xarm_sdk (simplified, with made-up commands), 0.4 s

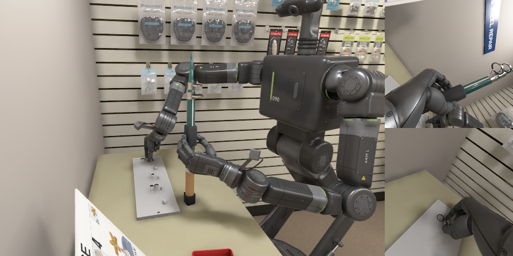R 514 -306 831, 16 0 -99, 3 -100 0, 5, tips 15 33 125, 15 62 126, 6 43 74, -10 41 66, -21 39 60. L 466 30 1031, 2 -91 40, -100 -3 -1, 28, tips 15 -22 125, 20 -65 126, 5 -65 126, -13 -64 122, -27 -61 109. Base. Camera 750 646 1285, -40 -86 -31, -91 42 2
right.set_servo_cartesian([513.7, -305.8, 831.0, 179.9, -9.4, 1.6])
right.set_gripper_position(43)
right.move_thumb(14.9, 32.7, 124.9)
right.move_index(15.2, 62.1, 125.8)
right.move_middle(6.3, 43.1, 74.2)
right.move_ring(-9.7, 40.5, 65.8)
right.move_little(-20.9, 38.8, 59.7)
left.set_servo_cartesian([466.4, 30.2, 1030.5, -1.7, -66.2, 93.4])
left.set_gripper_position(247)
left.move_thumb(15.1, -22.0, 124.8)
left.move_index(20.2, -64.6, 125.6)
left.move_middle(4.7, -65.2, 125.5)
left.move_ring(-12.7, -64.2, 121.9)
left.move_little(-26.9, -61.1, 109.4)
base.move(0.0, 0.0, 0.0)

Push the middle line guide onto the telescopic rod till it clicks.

right.set_servo_cartesian([513.9, -306.2, 830.9, 179.9, -9.4, 1.6])
right.set_gripper_position(0)
right.move_thumb(15.8, 43.6, 121.3)
right.move_index(17.3, 51.3, 122.2)
right.move_middle(6.3, 43.1, 71.2)
right.move_ring(-9.7, 40.5, 62.8)
right.move_little(-20.9, 38.8, 56.7)
left.set_servo_cartesian([466.6, 30.1, 1029.2, -1.5, -66.2, 93.2])
left.set_gripper_position(113)
left.move_thumb(15.1, -43.9, 119.0)
left.move_index(20.0, -50.1, 121.0)
left.move_middle(4.2, -59.5, 123.6)
left.move_ring(-12.4, -61.6, 121.1)
left.move_little(-26.4, -60.2, 109.3)
